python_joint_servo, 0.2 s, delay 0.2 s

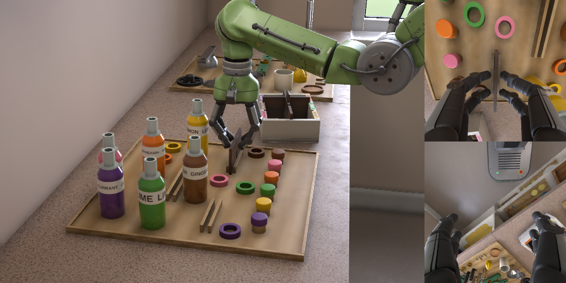R joints -8 -53 89 83 106 164 24, 356 -156 219, 0 0 -100, 0 100 0, 126, tips 18 -74 147, 18 74 147, -18 74 147, -18 -74 147. L joints 19 -9 37 76 133 131 -30, 450 328 64, 0 0 -100, 80 60 0, 15, tips 19 16 147, 18 -16 147, -18 -16 146, -18 15 146. Torso joints 790. Base. Camera -437 1155 591, 70 -60 -40, -65 -76 0
right.servo_j([-0.148, -0.932, 1.547, 1.447, 1.842, 2.865, 0.419])
right.gripper.move(0.126)
right.move_thumb(0.018, -0.074, 0.147)
right.move_index(0.018, 0.074, 0.147)
right.move_middle(-0.018, 0.074, 0.147)
right.move_ring(-0.018, -0.074, 0.147)
left.servo_j([0.339, -0.148, 0.637, 1.325, 2.315, 2.282, -0.519])
left.gripper.move(0.015)
left.move_thumb(0.019, 0.016, 0.147)
left.move_index(0.018, -0.016, 0.147)
left.move_middle(-0.018, -0.016, 0.146)
left.move_ring(-0.018, 0.015, 0.146)
torso.move(0.790)
base.move(0.000, 0.000, 0.000)

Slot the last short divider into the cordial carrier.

left.servo_j([0.340, -0.149, 0.637, 1.326, 2.316, 2.281, -0.519])
left.gripper.move(0.004)
left.move_thumb(0.019, 0.011, 0.147)
left.move_index(0.018, -0.011, 0.147)
left.move_middle(-0.018, -0.012, 0.146)
left.move_ring(-0.018, 0.011, 0.146)
